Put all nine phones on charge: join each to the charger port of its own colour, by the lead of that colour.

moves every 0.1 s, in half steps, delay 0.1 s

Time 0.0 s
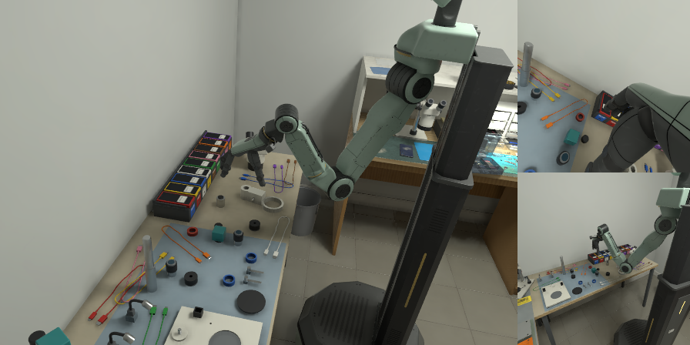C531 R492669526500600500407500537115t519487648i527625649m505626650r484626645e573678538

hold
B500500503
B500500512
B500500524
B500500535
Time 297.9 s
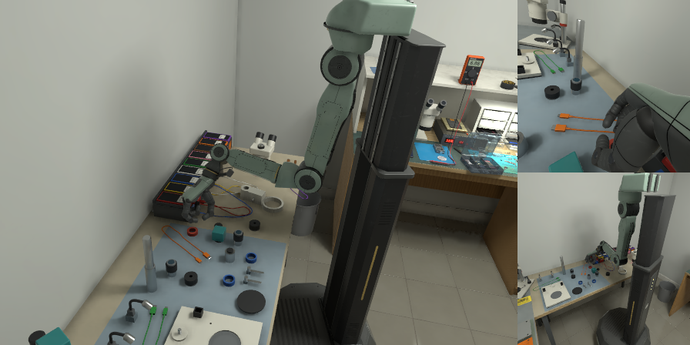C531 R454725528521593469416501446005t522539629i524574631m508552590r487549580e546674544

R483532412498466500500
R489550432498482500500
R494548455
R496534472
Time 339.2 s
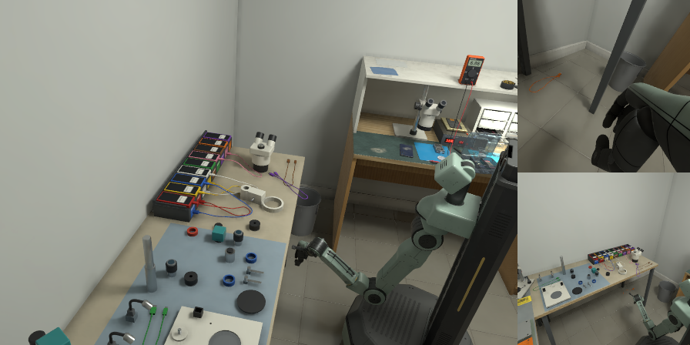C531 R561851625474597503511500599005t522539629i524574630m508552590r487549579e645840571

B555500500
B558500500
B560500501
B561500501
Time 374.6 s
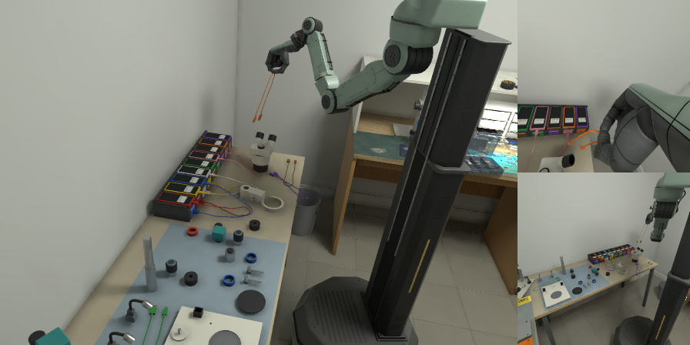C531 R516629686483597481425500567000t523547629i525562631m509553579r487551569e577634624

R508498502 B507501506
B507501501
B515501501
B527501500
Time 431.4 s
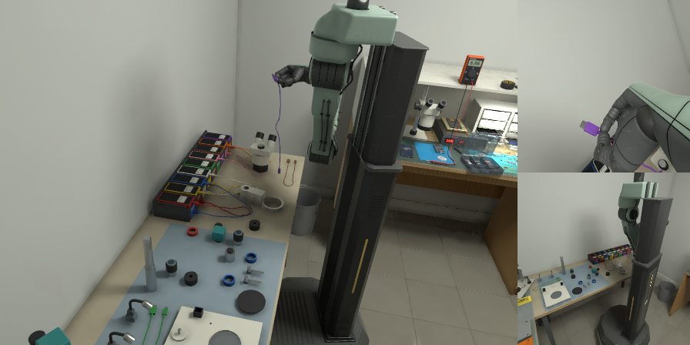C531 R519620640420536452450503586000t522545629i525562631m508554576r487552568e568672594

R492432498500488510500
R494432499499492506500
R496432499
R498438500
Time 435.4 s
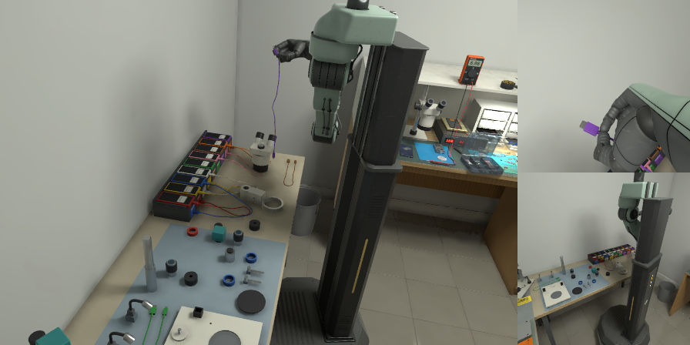C531 R518597639421531447444500583000t522545629i525563631m508553580r487550571e572661611

hold
hold
hold
hold
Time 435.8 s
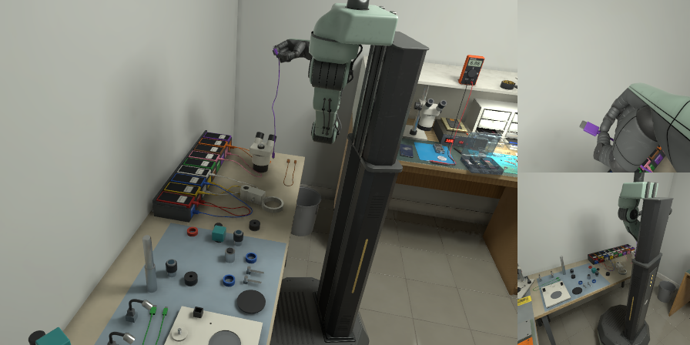C531 R518597639421531447444500583000t522545629i525563631m508553580r487550571e572661611

hold
hold
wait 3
R496500499
R493500496
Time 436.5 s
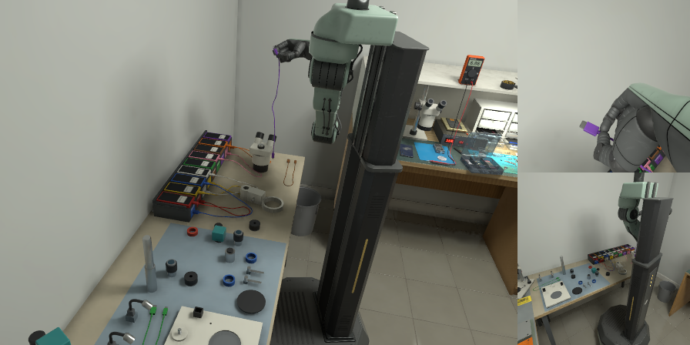C531 R518597639421531447444500583000t522545629i525563631m508553580r487550571e572661611

R485500493
R477500491
R465500493502500500500
R454500495502498498500
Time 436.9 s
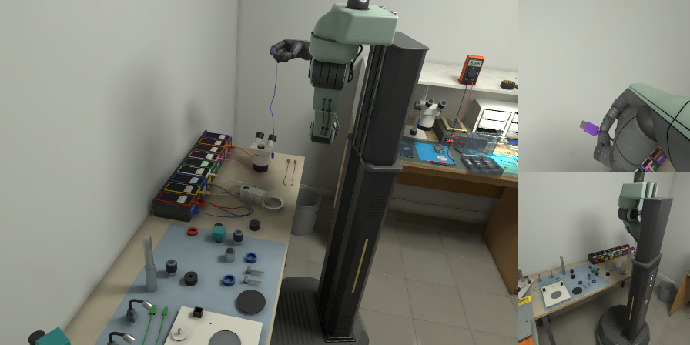C531 R513597638421532447444500583000t522545629i525563631m508553580r487550571e569662611

R447498501503496496500
R441498510505494495500
R435500519507492493500t500504498r500500501
R429500526508492491500
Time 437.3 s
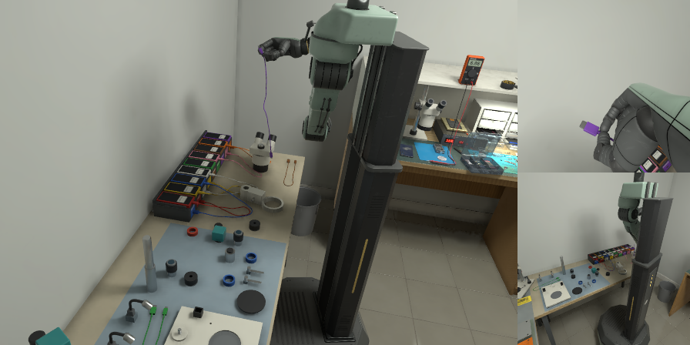C531 R500597640425537444440499580000t522545629i525563631m508553580r487550571e560659615

R421498535510490490500i500495497m500500499r500501500
R416498544513488486500t501505498i501495497m500500498r500501498
R412498554515486485500t501506497i501494496m500500497r500501497
R410498561517484485500
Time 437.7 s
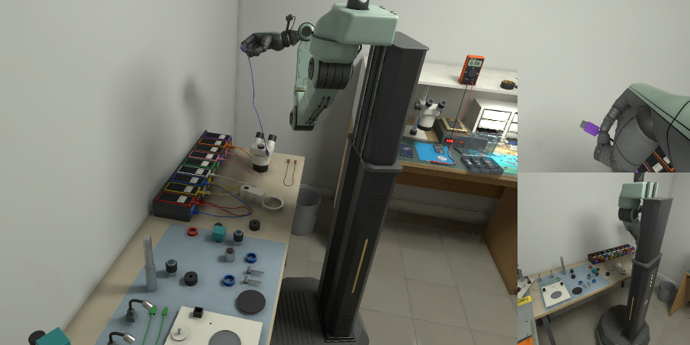C531 R482597649436548441432499573000t522545629i525563631m508553578r487551570e546651624

R412498570517484485500t501507497i501493496m500501498r500501498
R419498576520484484500
R430498576520484484500
R438496573519484486500t501507496m500500499
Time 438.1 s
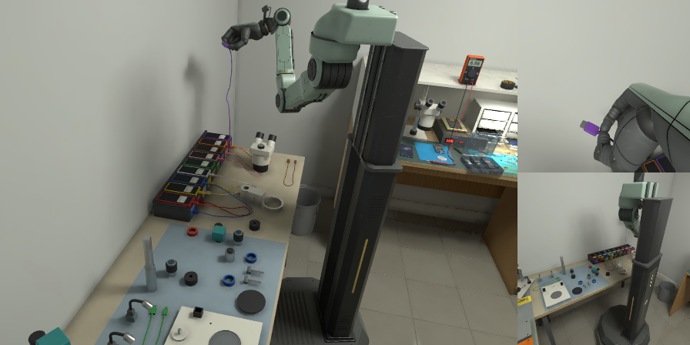C531 R464598665451563440422499562000t522545629i525563631m508554577r487552568e532634634

R445496572519486487500
R449498569519488487500
R455498562517488489500
R458498555516488491500
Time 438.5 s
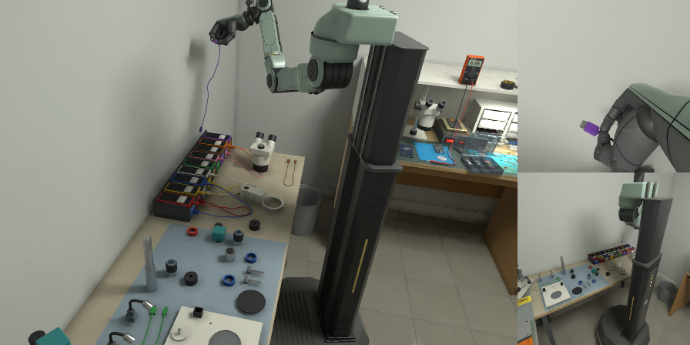C531 R453598680465574442414500552000t522545629i525563631m508554576r487552568e523616640

R464498548516492493500
R471498541514494493500
R479498534509494494500
R485498525507496497500
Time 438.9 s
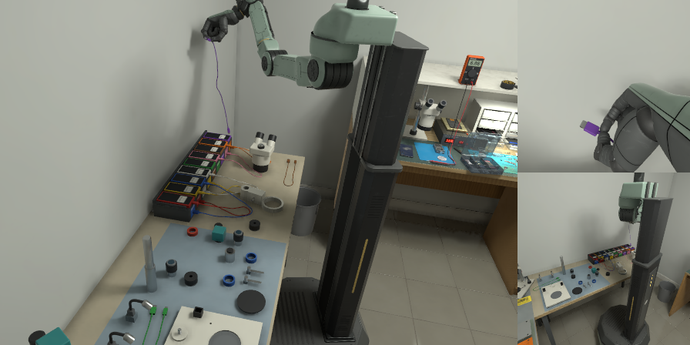C531 R447598689474580446411501545000t522545629i525563631m508554576r487552568e518601643

R489498516506498499500
R494498509504500499500
R497500505502500498500t501506497
R500500502502500500500t501504498i501496497
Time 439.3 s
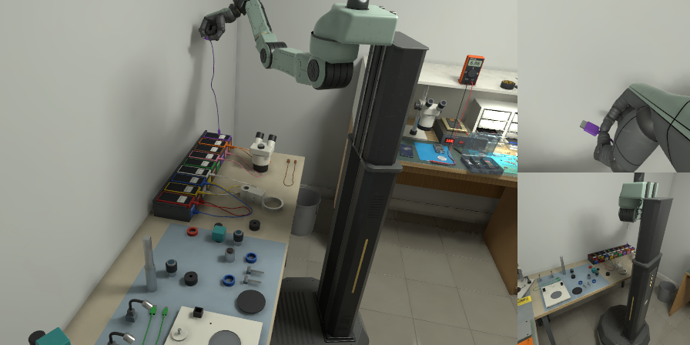C531 R445598692475582448410501544000t522545629i525563631m508554576r487552568e516596643

Rm500499502r500499501
Rm500499503r500499502
Ri501496498m500499504r500499503
hold
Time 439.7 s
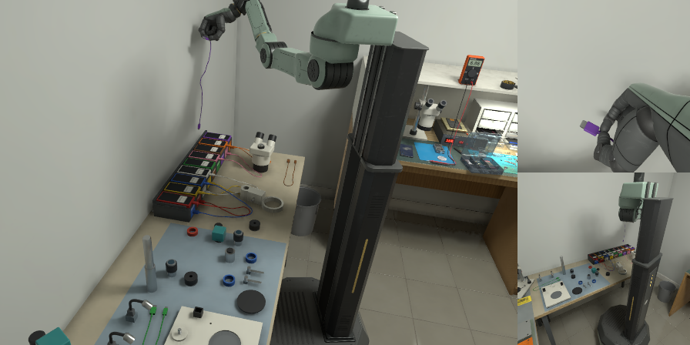C531 R445598692475582449410500544000t522545629i525563631m508553579r487551570e517597643

hold
hold
hold
hold
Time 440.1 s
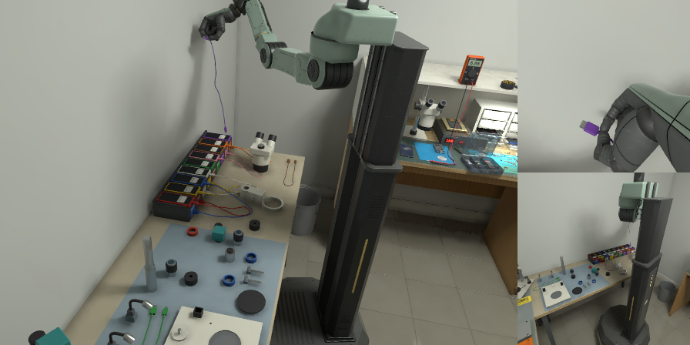C531 R445598692475582449410500544000t522545629i525563631m508553580r487551571e517597643

hold
hold
hold
R500520498
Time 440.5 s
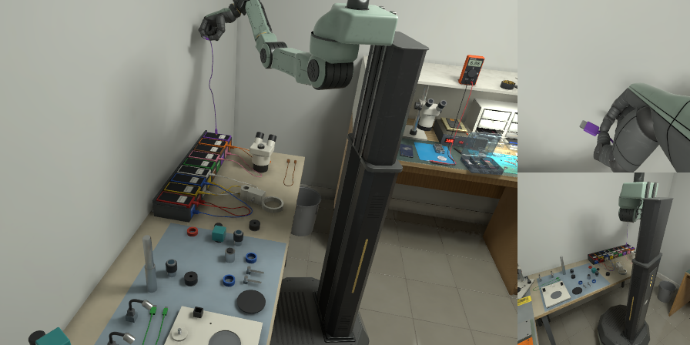C531 R445598692475582449410500544000t522545629i525563631m508553580r487551571e517597643

R502544492
R505560475
R507566456
R510572441t500504498
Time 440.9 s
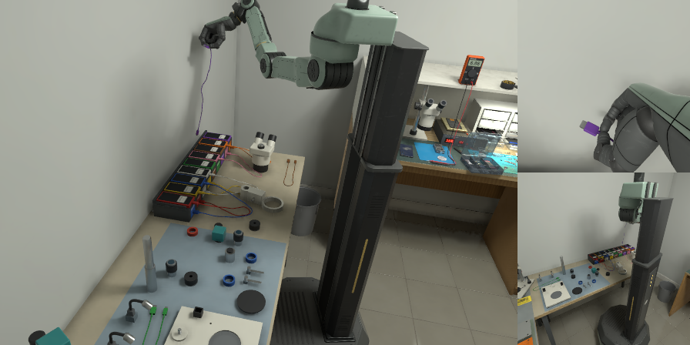C531 R446610687475582449410500544000t522545629i525563631m508553580r487551571e517612640

R512574431i500495497
R518576430500502498500t501505497i501494496m500501498r500500499
R530580435501506496500t501506497m500501497r500501498
R544582444503512495500i502493496r500501497
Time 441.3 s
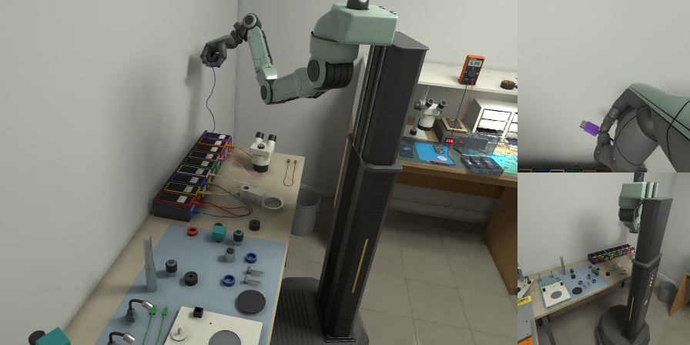C531 R450627672474583451412500547000t522545629i525563631m508554578r487551570e520636629

R558580457507516495500t501507497i501493496m500500498
R566580464507520493500
R571580470508524491500
R565578472508528491500
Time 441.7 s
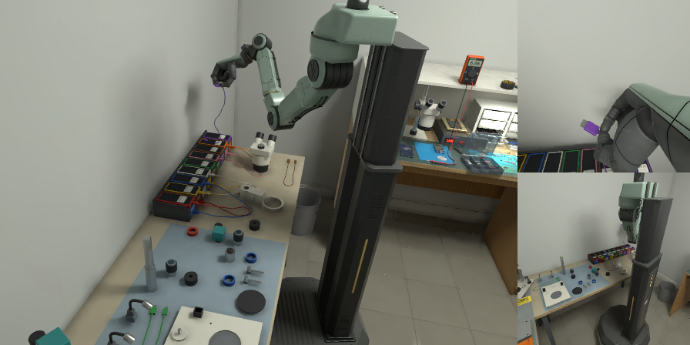C531 R464645664471587461420500560000t522545629i525562631m508554576r487552568e530657614

R555578472508532491500
R540574473506534489500
R525566477504536489500
R517560479504536491500
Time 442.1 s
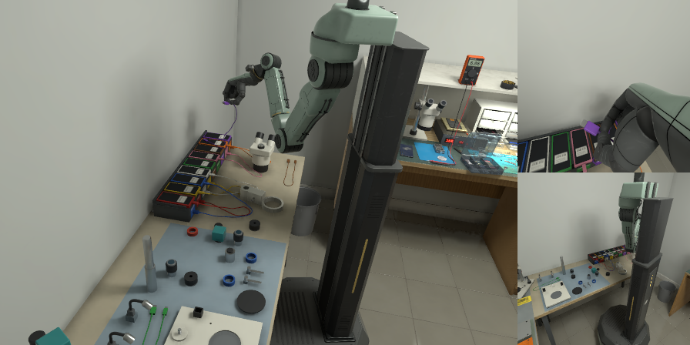C531 R473661659468591473439501579000t522545629i525562631m508554576r487552568e536671596

R510558480504536491500
R506556479504536491500
R504552480504536491500
R502552480504536493500
